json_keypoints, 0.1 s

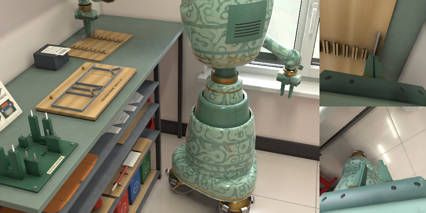R 3 -377 549, 1 1 -100, -87 -50 -1, 30. L 561 512 834, 1 0 -100, 71 71 0, 1. Base. Camera -1539 921 1652, 80 -31 -52, -37 -93 -2
{"right": {"points": [2.1, -378.7, 668.9, 24.7, -364.6, 549.3, -18.7, -389.7, 548.6]}, "left": {"points": [560.2, 511.8, 954.2, 568.3, 519.2, 834.3, 553.5, 504.3, 834.2]}, "base": [0.0, 0.0, 0.000]}

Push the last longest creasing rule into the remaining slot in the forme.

{"left": {"points": [560.4, 511.8, 955.4, 568.0, 518.9, 835.4, 553.9, 504.7, 835.3]}, "base": [0.0, -0.1, 0.000]}
